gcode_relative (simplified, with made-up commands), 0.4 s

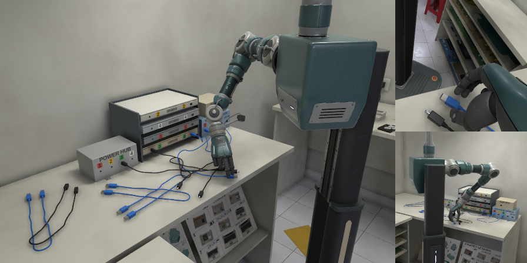R 195 -270 34, -18 1 -98, 7 100 0, 26, tips 15 27 124, 23 66 125, 6 70 126, -10 40 66, -21 40 59. Base. Camera 425 785 639, -9 -92 -38, -99 11 -1

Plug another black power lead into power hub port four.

G91 G1 X40.8 Y-37.7 Z43.7 A-0.1 B-1.1 C13.8 S24.4
M100 (middle) 0.0 -1.5 -0.5
M100 (little) 0.4 -0.5 1.0
